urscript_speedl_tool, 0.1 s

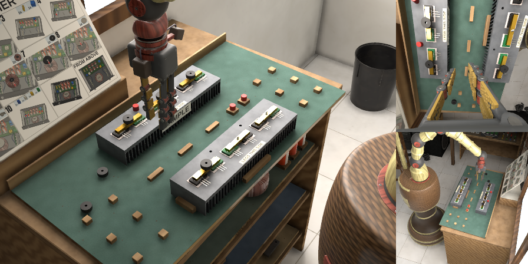R -100 735 880, 1 100 -1, 84 -1 -55, 32. Base. Camera 890, -1 67 74, 100 2 0

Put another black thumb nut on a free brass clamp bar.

speedl(in_tool([-0.161, -0.131, 0.061, 0.00, -0.01, -0.07]), a=5)
rq_move(192)
set_base([0.000, 0.000, 0.00])
